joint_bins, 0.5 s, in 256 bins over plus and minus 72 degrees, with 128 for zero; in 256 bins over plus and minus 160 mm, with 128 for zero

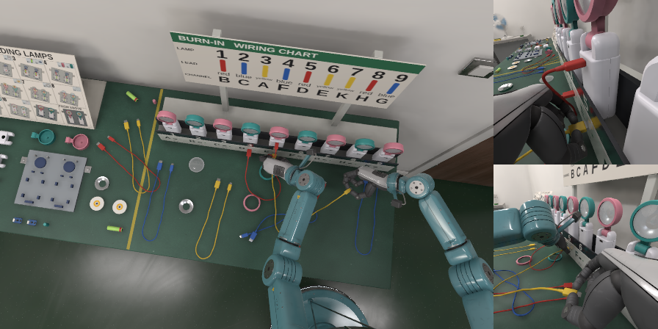R joints 67 0 -54 44 90 -58 -8, 563 99 105, -43 50 -75, 74 67 2, 2, tips 18 34 106, 19 57 108, 7 45 66. L joints 47 11 -21 62 -24 -82 119, 659 347 34, 53 5 -85, 8 -100 -1, 4, tips 14 -34 106, 18 -60 109, 7 -46 63. Torso joints 298. Base. Camera 291 398 1357, 24 3 -97, 14 -99 1

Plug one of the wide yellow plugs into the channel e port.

128 128 128 129 128 128 129 0 128 128 128 128 128 128 128 128 128 128 128 128 129 128 128 128 46 127 152 138 123 104 138 128 130 136 128 128 128 128
